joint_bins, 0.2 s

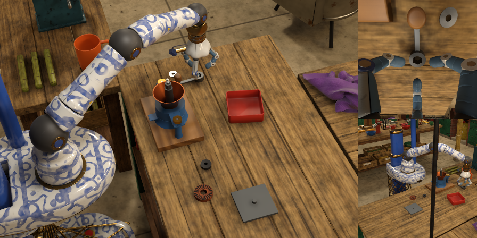R joints -24 57 12 55 -11 69 -28, 601 297 845, 1 0 -100, 47 88 1, 49, tips 0 -33 133, 28 16 133, -28 16 133. Torso joints 464. Base. Camera 179 -1192 2295, 15 66 -74, 96 -27 -5

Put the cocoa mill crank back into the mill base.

128 129 128 128 128 127 128 88 128 128 128 128 128 128 128 128 128 128 128 128 128
